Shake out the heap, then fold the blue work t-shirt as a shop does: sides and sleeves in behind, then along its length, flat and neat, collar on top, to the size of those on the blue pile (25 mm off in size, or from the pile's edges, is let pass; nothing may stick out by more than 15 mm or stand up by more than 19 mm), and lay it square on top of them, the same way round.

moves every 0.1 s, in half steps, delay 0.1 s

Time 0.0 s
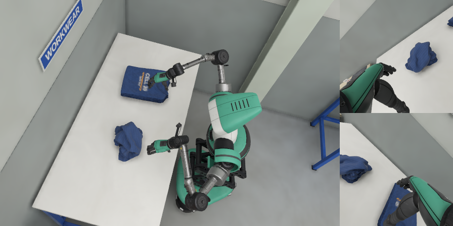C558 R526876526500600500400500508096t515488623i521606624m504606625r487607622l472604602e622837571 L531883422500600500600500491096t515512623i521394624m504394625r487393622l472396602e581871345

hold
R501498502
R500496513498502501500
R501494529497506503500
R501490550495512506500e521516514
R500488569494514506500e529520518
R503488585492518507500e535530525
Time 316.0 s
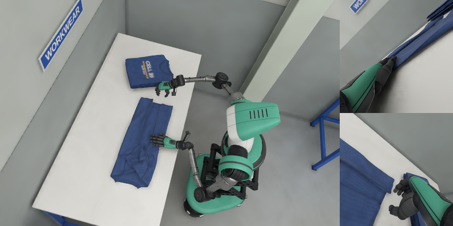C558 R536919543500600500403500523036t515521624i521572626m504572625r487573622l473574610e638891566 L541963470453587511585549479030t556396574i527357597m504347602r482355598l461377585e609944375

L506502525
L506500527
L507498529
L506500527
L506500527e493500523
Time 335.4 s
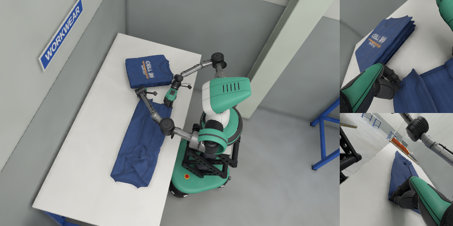C558 R555948540491597476465474410000t514550623i522548625m504550625r487547622l473549609e637891613 L503946553499599487491487401000t516453621i521442626m504444625r487449622l472447610e543892465

R500474500508500498500
R500474500507500496500t505524487i497484492
R501482504511500495500t504512493i498494497m500500498r499507501l498507501
R500492508515500493500t502486502i500511501m499518503r499520502l498517502
R500496508517500493500t502470503i500524501m500521501r499529501l499524501
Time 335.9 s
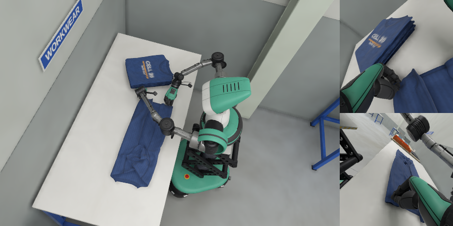C558 R555943540493598484464482408000t513550622i522550625m504552625r487551622l471552610e636890613 L503946553499599487491487401000t516453621i521442626m504444625r487449622l472447610e543892465

R500496508515500493500t503472504m500524502r500520500l502522499
R500498506510500497500t501478501i499516500m500513498r502507498
Ri499508499r501503498l501507499
Rr501503499
hold
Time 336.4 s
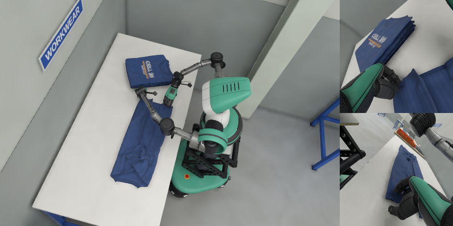C558 R556942542497600492464491407042t515519625i521575626m504576625r487575622l472578610e634891613 L503946553499599487491487401000t516453621i521442626m504444625r487449622l472447610e543892465

hold
hold
R499508498502502499500
R501516496502504499500
R502520493501504497500
R502520493501504497500
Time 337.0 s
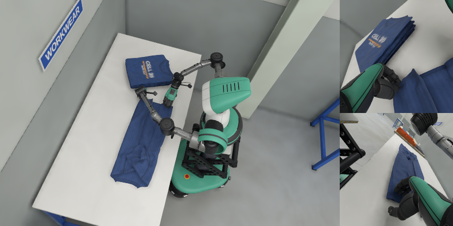C558 R556944542497600493462492408043t515518625i521576625m504577625r488577622l472579610e634891613 L503946553499599487491487401000t516453621i521442626m504444625r487449622l472447610e543892465

R499516496502504499500
R499514498
R500510500
R501510502
hold
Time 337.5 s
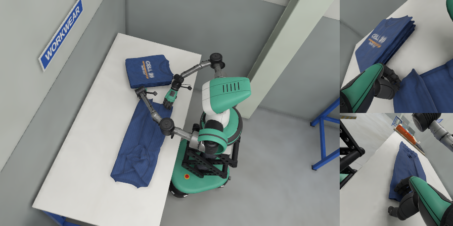C558 R556948541497600494460493409043t515518625i521576625m504577625r488577622l472579610e634892613 L503946553499599487491487401000t516453621i521442626m504444625r487449622l472447610e543892465

hold
R498506501i501500500
Rm501499500
hold
Rt500502499i500499500m500499500r500498500
Rt500503499r500494500l500494500
R499506498t500510499i499496500m500498500r500495500
R497504497t501517497i499492499m500496500
R496504495498500501500t501522495i500488498m500494499r500498500
